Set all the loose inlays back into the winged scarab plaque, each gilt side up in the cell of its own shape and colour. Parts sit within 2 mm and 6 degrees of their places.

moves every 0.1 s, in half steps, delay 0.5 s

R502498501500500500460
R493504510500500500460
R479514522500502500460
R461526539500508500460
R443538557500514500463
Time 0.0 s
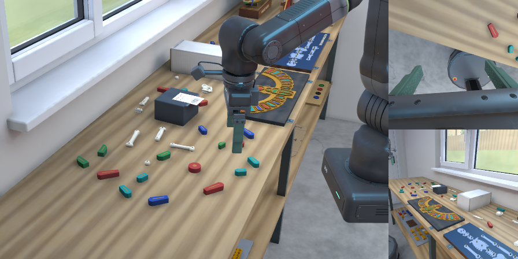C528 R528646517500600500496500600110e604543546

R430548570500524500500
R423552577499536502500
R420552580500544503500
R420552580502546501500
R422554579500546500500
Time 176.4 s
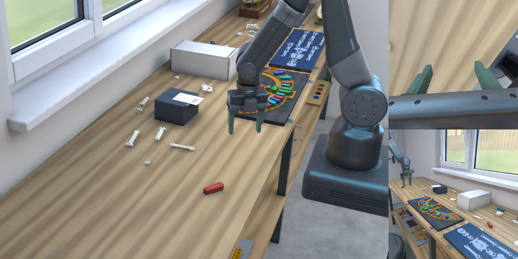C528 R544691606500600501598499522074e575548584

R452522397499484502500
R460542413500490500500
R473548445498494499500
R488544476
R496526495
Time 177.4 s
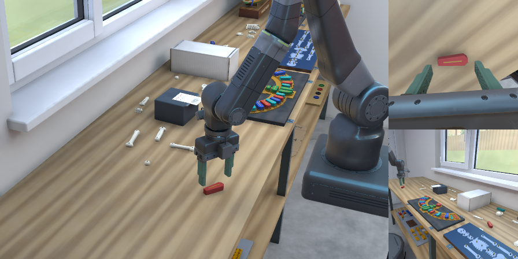C528 R522701556501600501583499556074e560558554

hold
R502498504
hold
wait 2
R500512503
R500524503
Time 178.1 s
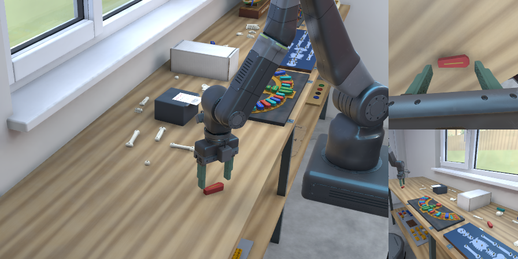C528 R522702556500600500583500556074e560559554

R500526503
R502520501
R502510501
R502502501
hold
R502498501500502500477
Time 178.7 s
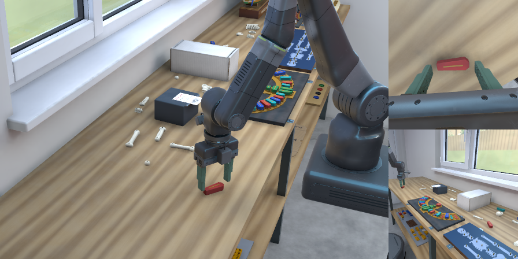C528 R521704556500600500583500556074e557560553

hold
hold
hold
hold
hold
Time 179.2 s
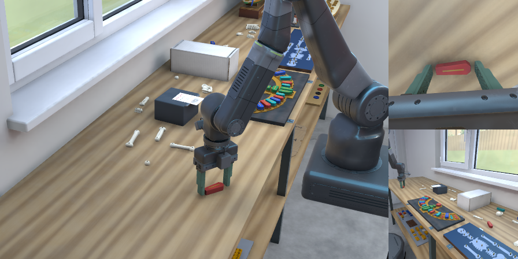C528 R521707556500600500583500556074e555562552

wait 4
R502486501
R502470501
R503452502
R503444502
R502450501
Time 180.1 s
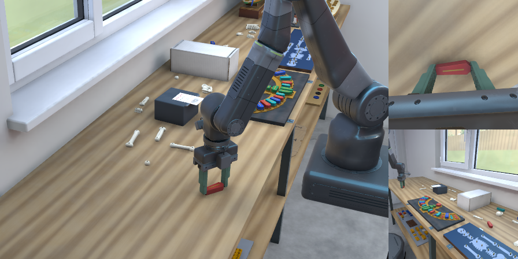C528 R521707556500600500583500556059e555562552

R502464501
R502480501
hold
R500500500
hold
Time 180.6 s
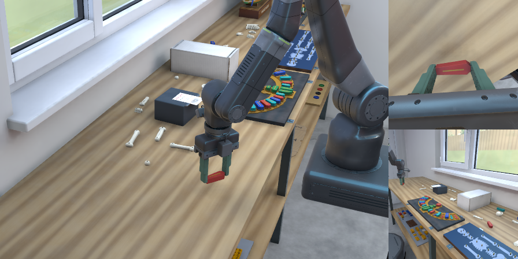C528 R522696557500600500583500556059e564555556

hold
hold
B500499500
B500495500
B500490500
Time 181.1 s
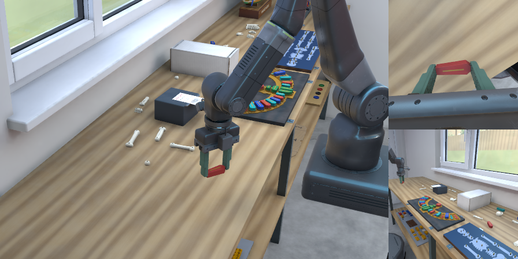C528 R521694557500600500583500555059e566554557

B500484500
B500478500
B500473500
B500468500
B499463500
B499458499
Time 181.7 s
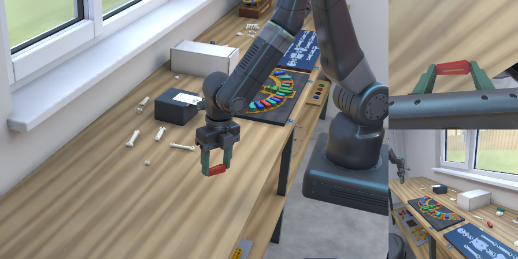C528 R523694560500600500583500556059e568554561

B500454499
B500450500
B500446500
B499442500
B500439500
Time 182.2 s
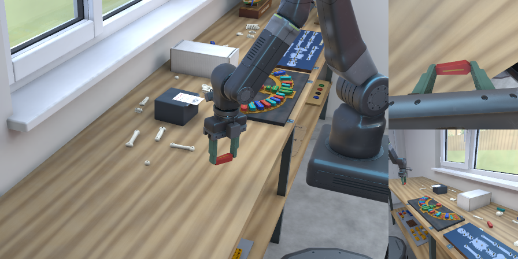C528 R529694577500600500583500555059e574554578

B500436500
B500433499
B499431499
B499429500
B499427500
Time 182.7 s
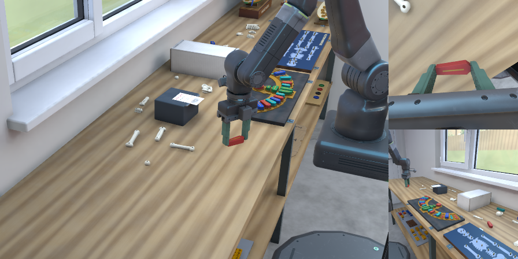C528 R539694602500600500583500555059e582554600

B500426500
B500426499
B499426499
B499426500
B500426500
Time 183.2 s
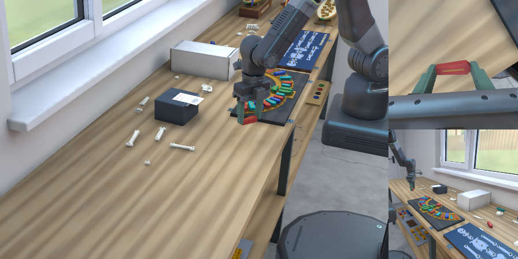C528 R552694637500600500583500555059e596554634

B500427499
B499429499
B499431500
B500433500
B500435500
